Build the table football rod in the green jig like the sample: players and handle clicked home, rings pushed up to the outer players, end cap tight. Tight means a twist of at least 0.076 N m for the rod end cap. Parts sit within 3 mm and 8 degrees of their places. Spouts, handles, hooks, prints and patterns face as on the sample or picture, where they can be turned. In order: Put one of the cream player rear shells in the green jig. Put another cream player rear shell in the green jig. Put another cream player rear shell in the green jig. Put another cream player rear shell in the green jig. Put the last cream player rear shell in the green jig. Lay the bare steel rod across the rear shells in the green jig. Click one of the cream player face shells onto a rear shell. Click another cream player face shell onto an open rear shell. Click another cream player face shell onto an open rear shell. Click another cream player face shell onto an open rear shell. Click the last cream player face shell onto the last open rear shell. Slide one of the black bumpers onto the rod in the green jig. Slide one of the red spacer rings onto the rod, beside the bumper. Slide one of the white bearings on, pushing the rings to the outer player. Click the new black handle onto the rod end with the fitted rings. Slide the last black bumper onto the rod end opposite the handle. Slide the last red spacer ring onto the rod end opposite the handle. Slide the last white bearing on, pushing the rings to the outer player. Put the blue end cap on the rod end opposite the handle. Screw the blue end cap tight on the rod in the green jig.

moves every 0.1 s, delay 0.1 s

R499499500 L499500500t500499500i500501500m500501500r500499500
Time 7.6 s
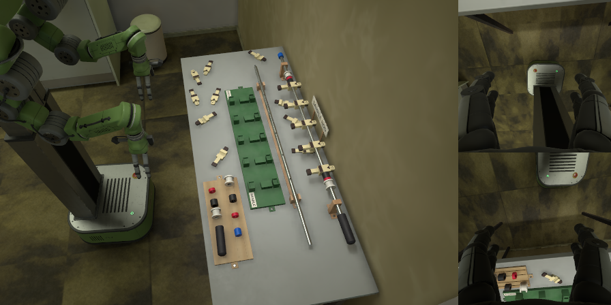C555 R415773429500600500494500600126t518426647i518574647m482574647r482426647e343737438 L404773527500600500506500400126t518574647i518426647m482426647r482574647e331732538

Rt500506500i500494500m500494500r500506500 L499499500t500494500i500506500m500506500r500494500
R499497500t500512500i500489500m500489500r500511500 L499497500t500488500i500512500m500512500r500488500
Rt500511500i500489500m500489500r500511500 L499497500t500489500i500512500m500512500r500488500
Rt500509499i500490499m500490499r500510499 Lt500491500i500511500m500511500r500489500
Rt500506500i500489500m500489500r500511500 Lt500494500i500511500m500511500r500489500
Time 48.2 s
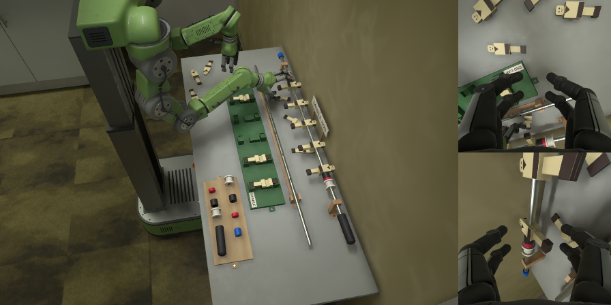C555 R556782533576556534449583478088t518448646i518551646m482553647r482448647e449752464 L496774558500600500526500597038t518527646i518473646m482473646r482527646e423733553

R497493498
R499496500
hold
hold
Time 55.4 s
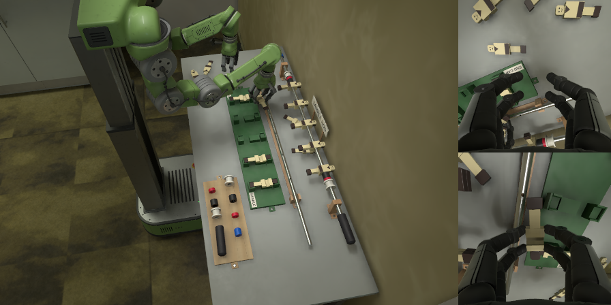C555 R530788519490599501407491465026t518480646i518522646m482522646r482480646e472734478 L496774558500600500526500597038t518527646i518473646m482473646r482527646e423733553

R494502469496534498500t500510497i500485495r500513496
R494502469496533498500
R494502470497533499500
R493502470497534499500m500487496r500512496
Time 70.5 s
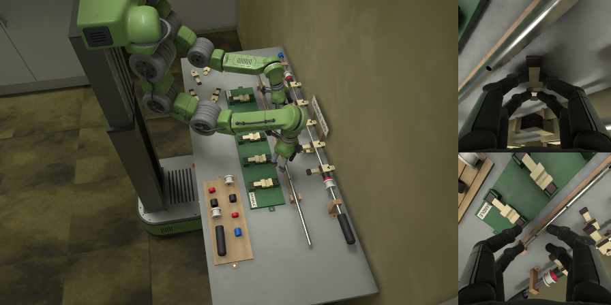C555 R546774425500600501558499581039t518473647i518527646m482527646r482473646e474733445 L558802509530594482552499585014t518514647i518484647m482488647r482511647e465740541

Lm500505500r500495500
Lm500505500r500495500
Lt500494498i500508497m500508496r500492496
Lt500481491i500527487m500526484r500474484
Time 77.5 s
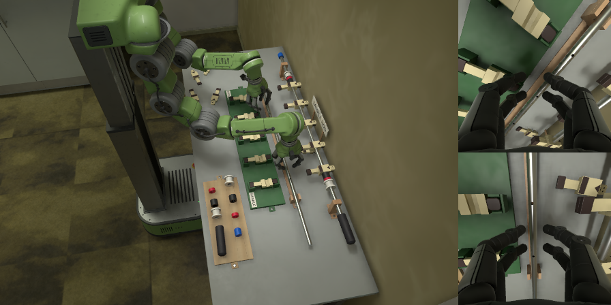C555 R553791434509600502598491516027t518478646i518522647m482522646r482479646e473745448 L531789514518598503577484562028t519522647i518478647m482479647r482522646e449741541

L517501513504530505500
L514501511503525504500
L507501507501516503500
L502499504500507501500
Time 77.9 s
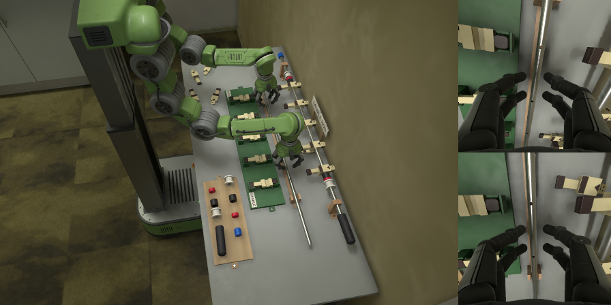C555 R553791434509600502598490516027t518478646i518522647m482522647r482478646e473745448 L538790519511599502597489522028t519522647i518478647m482479647r482522646e458736541

hold
L499499501
hold
hold
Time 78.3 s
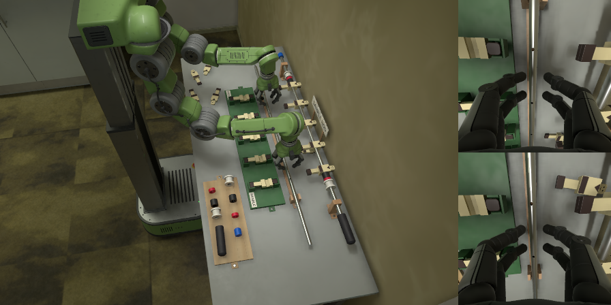C555 R553791434509600502598490516027t518478646i518522647m482522647r482478646e473745448 L539790520510600501598490516028t519522647i518478647m482479647r482522646e459736541

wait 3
R499499500
hold
hold
R499501501 L499501501
R499507500 L498507501501501500500
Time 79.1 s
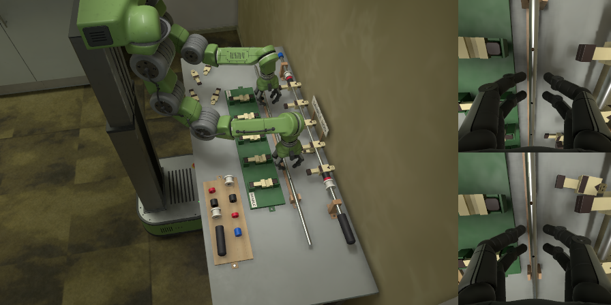C555 R553791434509600502598490516027t518478646i518522647m482522647r482478646e473745448 L539790520510600502598490516028t519522647i518478647m482479647r482522646e459736541

R498513500 L497513501
R498514500 L498514501
R499511500 L498512501
R499508501 L499509501
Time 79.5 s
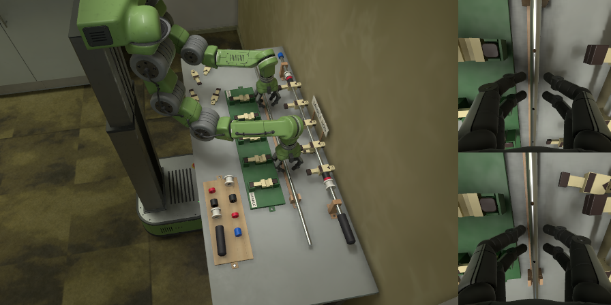C555 R553795434509600502598491516027t518478646i518522647m482522647r482478646e472746448 L539795520509600502598490515028t519522647i518478647m482479647r482522646e459737541

R498505501 L499506501
R499502501 L499502501
hold
hold
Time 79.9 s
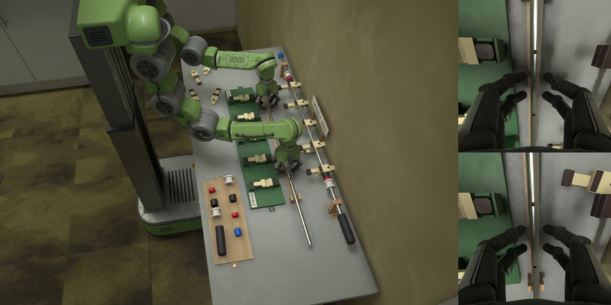C555 R553798434509600502598491516027t518478646i518522647m482522647r482478646e472746448 L539798521510600502598490515028t519522647i518478647m482479647r482522646e458738541

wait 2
Rt500502500i500497500m500497500r500502500 Lt500496500i500503500m500503500r500498500
Rt500505500i500495500m500495500r500504500 Lt500494500i500506500m500505500r500495500
Ri500495500 Lt500494500m500505500
Rt500505500i500495500m500495500r500504500 Lt500494500i500506500m500505500r500495500
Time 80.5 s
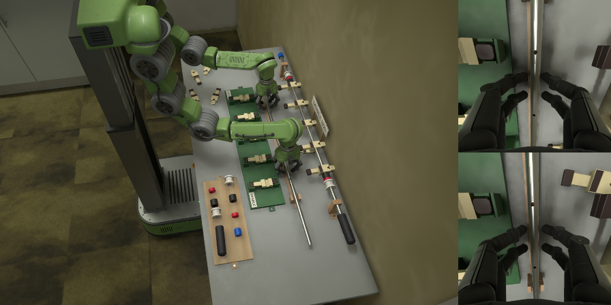C555 R553798434509600502598490516021t518481646i518519647m482519647r482481646e472746448 L539798521510600502598490515020t519517647i518482647m482482647r482519646e458738542

Rt500505500i500495500m500495500r500504500 Lt500494500i500506500m500505500r500495500
Rt500505500i500495500m500495500r500504500 Lt500499500i500506500m500505500r500495500
Rt500499500i500495500m500495500r500504500 Li500501499m500505500r500495500
Rt500499500i500499500m500499500r500504501 Lt500496499i500504499m500502499r500499500
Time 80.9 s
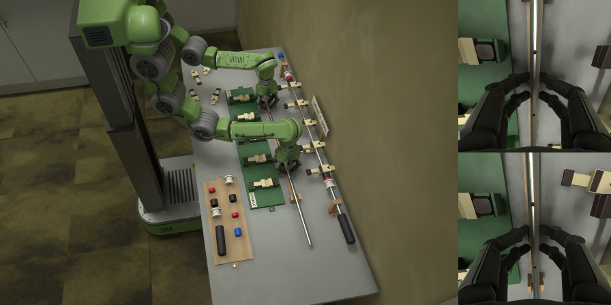C555 R553798434509600502598490516013t518485647i518514647m482514647r482485646e472746448 L539798521510600502598490515013t519515647i518486648m482486647r482515647e458738542

Rt500507497i500491496m500491496r500507497 L499500500t500483493i500520490m500518491r500482491
Rt500521491i500473486m500473486r500526487 Lt500473486i500535480m500533480r500467481
Rt500531482i500458471m500459472r500541472 Lt500470483i500540474m500538475r500462476
Rt500534479i500455466m500455467r500544468 Lt500473485i500538477m500536478r500465479
Rt500533479i500456467m500456468 Li500537477m500535478r500467480
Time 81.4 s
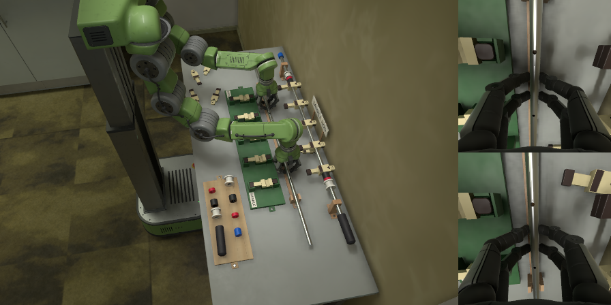C555 R553798434509600502598491516009t518487646i518512646m482512646r482487646e472746448 L539798520510600503598490515009t519512646i518487646m482487646r482512646e458738541

Rt500532480m500457468r500542470 Lt500474486i500536478m500535479
R498498501i500457468m500457469 Lt500475486m500534479r500468481
Lm500534480
Li500535479
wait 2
L499497501
R499497501
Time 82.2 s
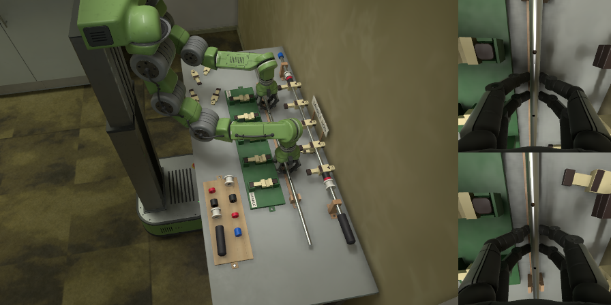C555 R553799434509600502598490516008t518488646i518512646m482512646r482488646e471746448 L539798520510600503598490515009t519512646i518487646m482487646r482512646e458738541

hold
hold
hold
R498492501 L499493500
R498485501 L498486500
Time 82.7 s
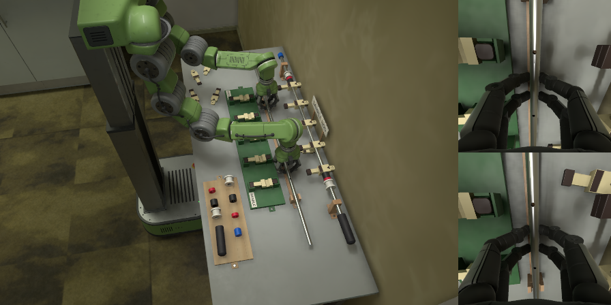C555 R553798434509600502598491516008t518488646i518512646m482512646r482488646e471746448 L539798520510600503598490515009t519512646i518487646m482487646r482512646e458738541

R495477500 L495477500499500500500
R490473500499500502500 L491473499499500502500
R481479498499500505500 L481479498499500505500
R472488497499500507500 L471489496499500507500
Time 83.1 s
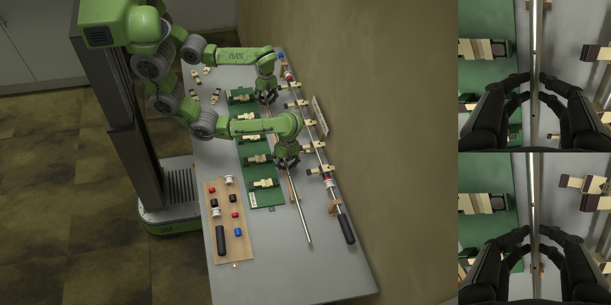C555 R550789434508600501598492516008t518488646i518512646m482512646r482487646e471745448 L537789520508600502599492515009t519512646i518487646m482487646r482512646e458736542

R466496496499500508500 L465497495499499508500
R465498495498500509500 L465499495498499509500
R465500496498500510500 L465501495498500509500
R468502496499500509500 L468502496499500509500
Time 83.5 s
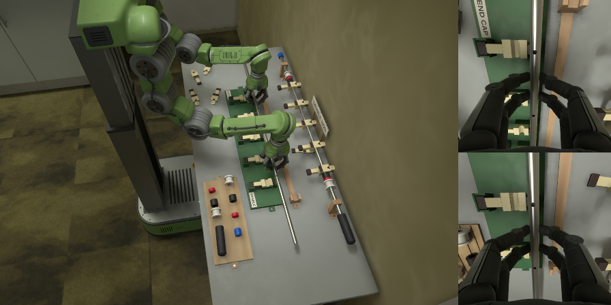C555 R536788431496600499599504516008t518488646i518512646m482512646r482487646e466744449 L523788518497600500599503515009t519512646i518487646m482487646r482512646e453735542

R479504498 L479504498499500506500
R491504500499500503500 L491504499
R498502501
hold
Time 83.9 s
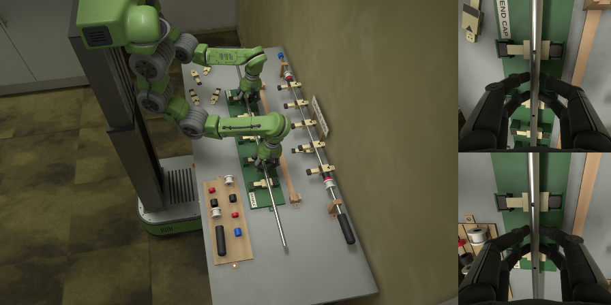C555 R529790430489599498598511516008t518488646i518512646m482512646r482488646e462744449 L515790517490599499598510515009t519512646i518487646m482487646r482512646e449736543

L499499501
hold
hold
hold
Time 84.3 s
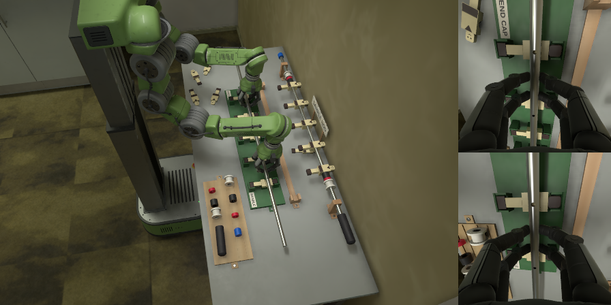C555 R529790430489599498598511516008t518488646i518512646m482512646r482488646e462744449 L515790517490599499598510515009t519512646i518487646m482487646r482512646e449736543

hold
L499499500
R500499501
hold
R499499501
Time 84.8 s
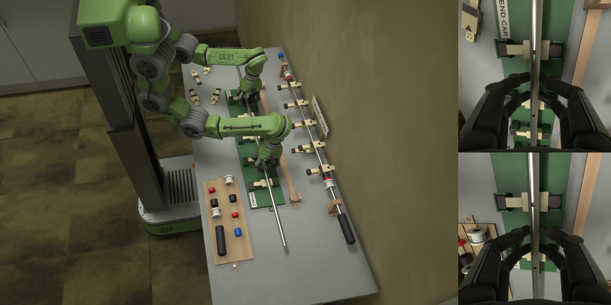C555 R529790430489599498598511516008t518488646i518512646m482512646r482488646e463744449 L515790517490599499598510515009t519512646i518487646m482487646r482512646e449736543

hold
hold
Rm500457468r500541471
R498502501500501499500 L499502501e501497500
R498508501 L499508501
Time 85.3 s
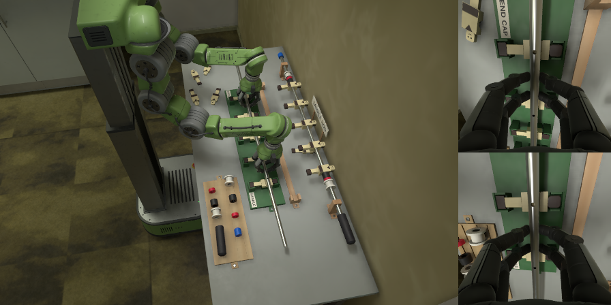C555 R529791430489599498598511516008t518488646i518512646m482512646r482488646e463744449 L515790517490599499598510515009t519512646i518487646m482487646r482512646e449736543

R498511501 L499512501499499500500
R499511501 L499512501
R499508501 L499508501
hold
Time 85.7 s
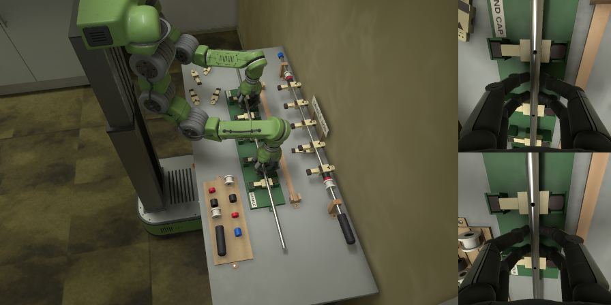C555 R529796430490599499598511516008t518488646i518512646m482512646r482488646e462746449 L515795517489599498598511516009t519512646i518487646m482487646r482512646e449737543

hold
hold
hold
hold
R498499500 L499499501
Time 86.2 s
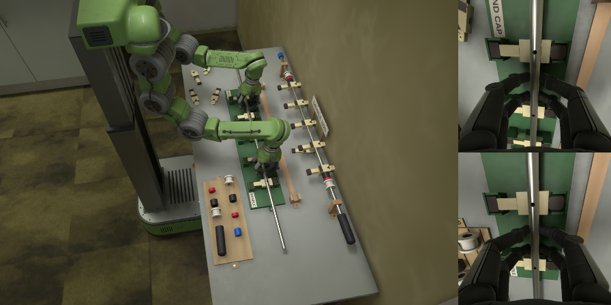C555 R529796430490599499598510516008t518488646i518512646m482512646r482488646e461747449 L515796517489599498598511515009t519512646i518487646m482487646r482512646e449737543

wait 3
Rt500518491i500475487m500475487r500523488 Lt500487494i500520491m500519491r500483492
Rt500499500i500499500m500499500r500501500 Lt501500500i500501500m500501500r500499500
Ri500501500m500501500r500499500 Lt500501500i500499500m500499500r500501500
Rt500499500i500501500m500501500r500499500 Lt500501500i500499500m500499500r500501500
R498499501t500499500i500501500m500501500r500499500 Lt500501499i500499499m500499499r500501499
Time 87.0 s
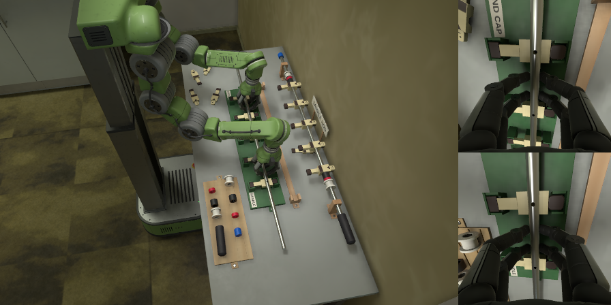C555 R529796430490599498598510515012t518486646i518514647m482514647r482486646e461747449 L515796517490599498598511516013t519514647i518486647m482486647r482514646e449737543

Rt500498500i500501500m500501500r500498500 Lt500502499i500498499m500498499r500502499
Rt500494500i500505499m500505499r500495500 Lt500506500i500494500m500494500r500506500
Rt500495500i500506499m500506499
Ri500505500m500504500 Li500496500m500496500
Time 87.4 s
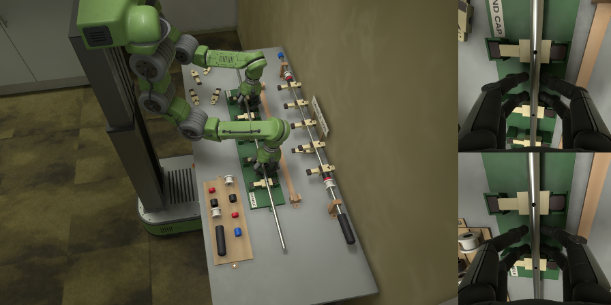C555 R529796430490599498598510515020t518482646i518517646m482518646r482483646e461747449 L515796517490599498598511516021t519518647i518482646m482482646r482518646e449737543

R500495501t500497500i500504500m500504500r500496500 L498496500m500499500
R501483502500498499500t500492501i500508501m500508501r500491501 L499485500
R505474504499493496500 L499473500
R513477509497483491500t500495500i500505500r500494500 L499462501
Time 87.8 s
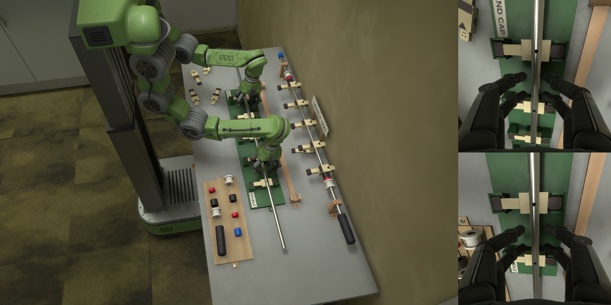C555 R530792431491600498598509518033t518475647i518524647m482524646r482476647e462746449 L515792517490599498598510516026t519521647i518479646m482480646r482521646e449736543

R520485514495475488500m500502500 L498457501
R524490517493471486500e493504508 L498461501e503488499
R525492517491470486500 L499471500
R525494517489470487500 L500485500
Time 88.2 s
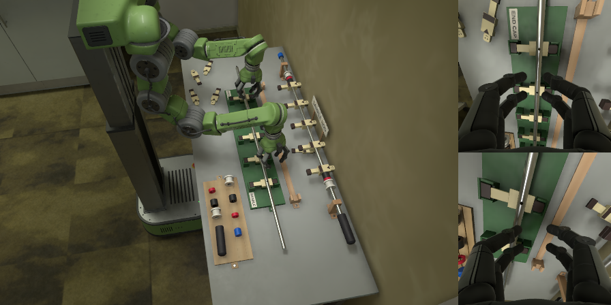C555 R539786436511599490586496551039t518472646i518528646m482528647r482472646e460746452 L515776517490600498598510516026t519521647i518479646m482480646r482521646e450730543

R525494516487471487500
R524495516486472487500
R524495516485472488500
R524494516483473489500
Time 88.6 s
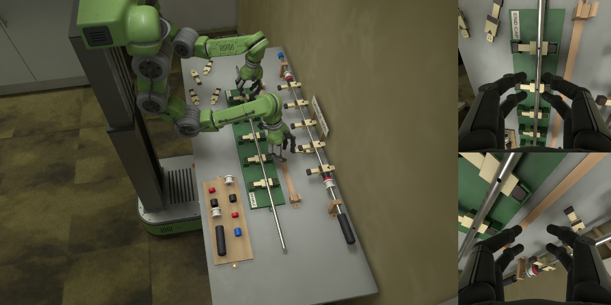C555 R551784442534592481556496583039t518472646i518528646m482528647r482472646e456749455 L515773517490599498598511516026t519521647i518479646m482480646r482521646e451729543

R524496516481474489500
R524501516479475490500
R522508515479477491500
R517522512483483493500
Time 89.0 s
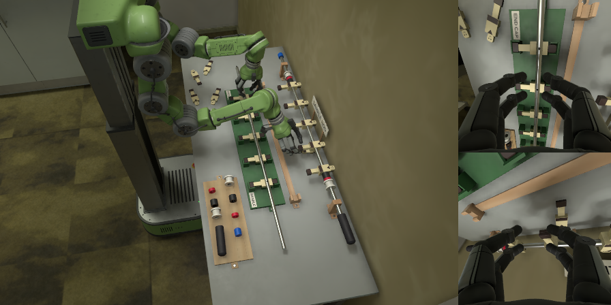C555 R562783449555579474522517596039t518472646i518528646m482528647r482472646e453751457 L515773517490599498598511516026t519521647i518479646m482480646r482521646e451729543

R510530507489490495500
R504523503
R500511500499498499500
Re499502499 Le499492501
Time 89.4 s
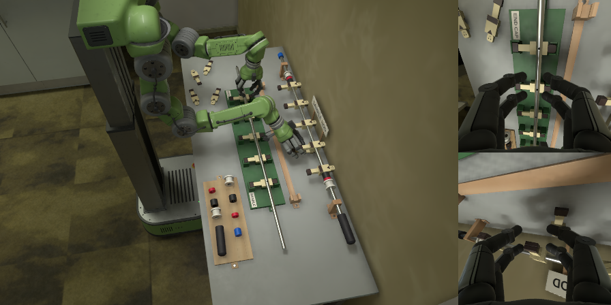C555 R567792451563572471511529595039t518472646i518528646m482528647r482472646e451753457 L515773517490599498598511516026t519521647i518479646m482480646r482521646e451729543

R498501500500500500500
hold
hold
hold
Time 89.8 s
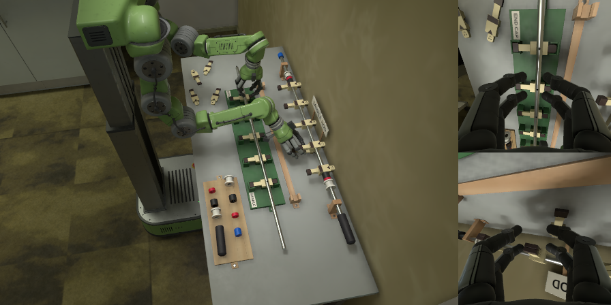C555 R566793451563572471510529595039t518472646i518528646m482528647r482472646e451753457 L515773517490599498598511516026t519521647i518479646m482480646r482521646e450727543

R502505502501502499500
R506510503503503497500
R508511504506504496500
R508509504508504495500
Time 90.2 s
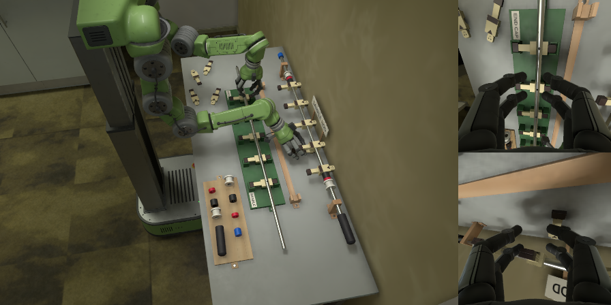C555 R568796452564571471514526596039t518472646i518528646m482528647r482472646e452754458 L515773517490599498598511516026t519521647i518479646m482480646r482521646e450727543

R505508503506503496500
R502507502503501498500
hold
R497504499i500503501
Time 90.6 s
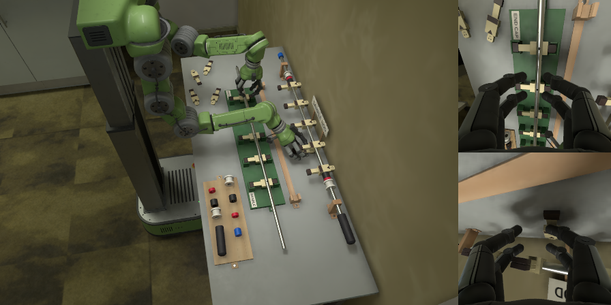C555 R571798453566571474518518597037t518472646i518525645m482528647r482472646e453754458 L515773517490599498598511516026t519521647i518479646m482480646r482521646e450727543

R493503496i500504502
R488503494
R486504492
R484504491i500503501
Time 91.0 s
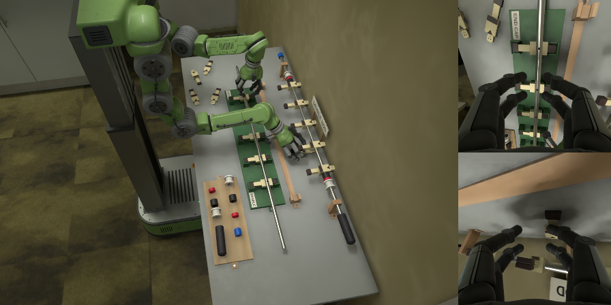C555 R569798452567570475518518597039t518472646i518528646m482528647r482472646e451754457 L515774517489599498598511516026t519521647i518479646m482480646r482521646e450727543

R484505491
R485505491
R489505494
R493504497i500501501
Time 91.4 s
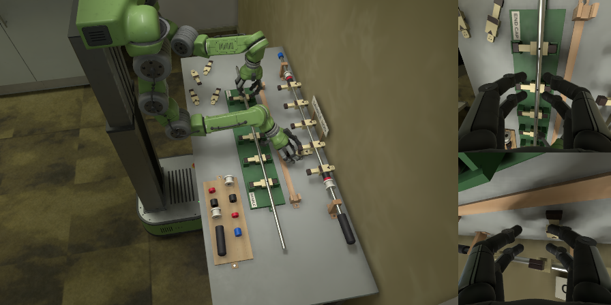C555 R564798449567570475518517597041t518472646i518529647m482528647r482472646e446755456 L515773517490599498598511516026t519521647i518479646m482480646r482521646e450727543

R493499500
R490494504i500501501
R488489507
R488487507i500499500
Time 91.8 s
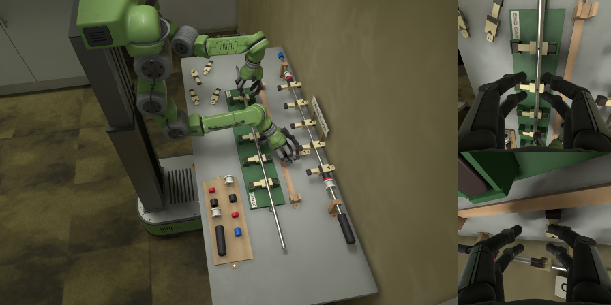C555 R561797450566571475518518597042t518472646i518530647m482528647r482472646e443755456 L515774517489599498598511516026t519521647i518479646m482480646r482521646e450727543

R491490505i500498499
R496493502
R499496501
R500498500
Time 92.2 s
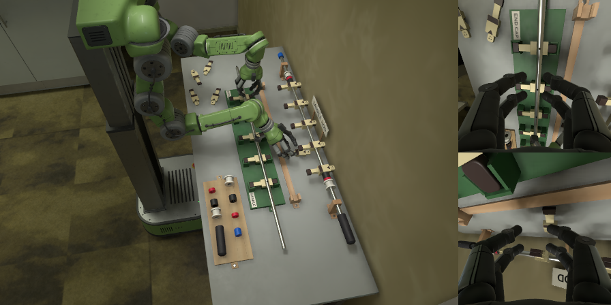C555 R558793451566571474518518597040t518472646i518528647m482528647r482472646e441755456 L515773517490599498598511516026t519521647i518479646m482480646r482521646e450727543

hold
hold
hold
R500493500501499504500i500499500m500499500r500501500
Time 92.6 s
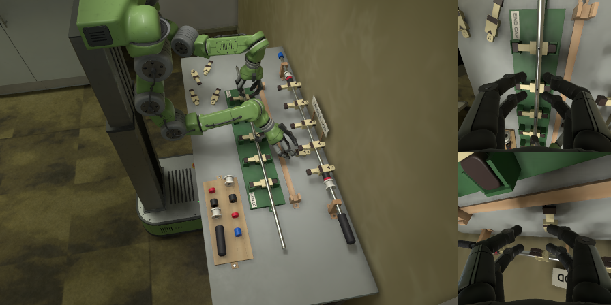C555 R558793451566571474518518597040t518472646i518528647m482528647r482472646e441754456 L515773517489599498598511516026t519521647i518479646m482480646r482521646e450727543

R503488500502497510500
R508490499504494517500
R512496499506492523500
R514501500508491526500
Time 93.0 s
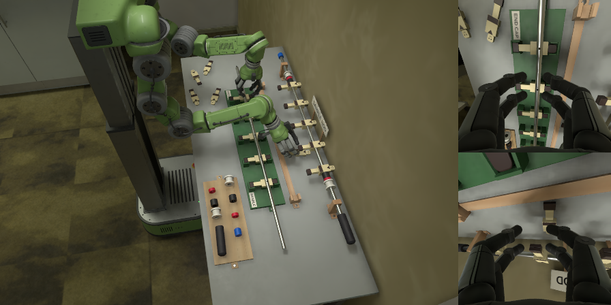C555 R560790451553582481509517598039t518472646i518527647m482527647r482473646e449753456 L515773517490599498598511516026t519521647i518479646m482480646r482521646e450727543

R514503500509490527500
R513504499510489526500
R512504499511489525500
R510504499510490522500
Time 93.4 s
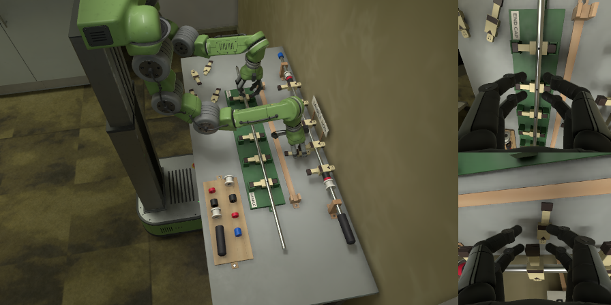C555 R566793451520598499490503599039t518472646i518527647m482527647r482473646e474744455 L515774517490599498598511516026t519521647i518479646m482480646r482521646e450727543

R508503500508492518500
R504502500505495511500
R501500500503498505500
hold
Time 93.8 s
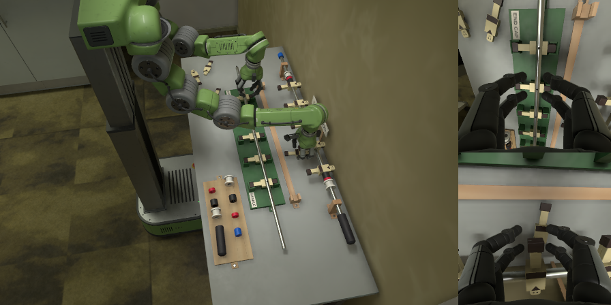C555 R569794451497599510481489598039t518472646i518527647m482527647r482473646e492732451 L515774517490599498598511516026t519521647i518479646m482480646r482521646e450727543

hold
R498499501
hold
hold
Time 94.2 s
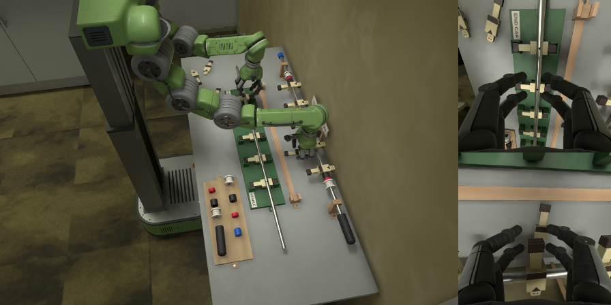C555 R568794451497599511481489597039t518472646i518527647m482527647r482473646e493732451 L515773517490599498598511516026t519521647i518479646m482480646r482521646e450727543

hold
hold
R498508504
R498516508501502499500
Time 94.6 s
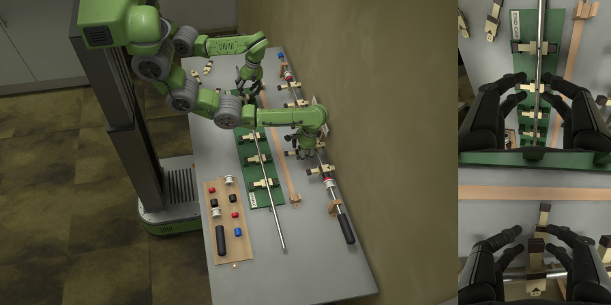C555 R569794451497599511481489597039t518472646i518527647m482527647r482473646e493732451 L515773517489599498598511516026t519521647i518479646m482480646r482521646e450727543

R500518511501507499500
R504513511500511499500
R505509509499511499500
R504506506499508499500
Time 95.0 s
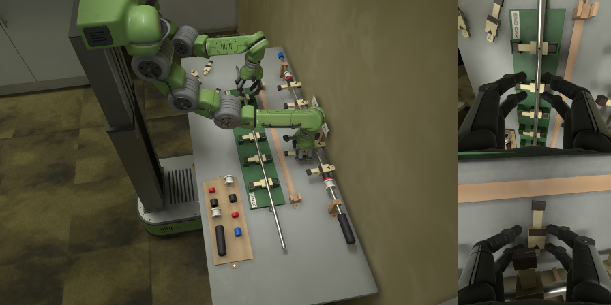C555 R570802455499599512492488599039t518472646i518527647m482527647r482473646e493733452 L515773517490599498598511516026t519521647i518479646m482480646r482521646e450727543

R502503503499504500500
R500500501
hold
hold
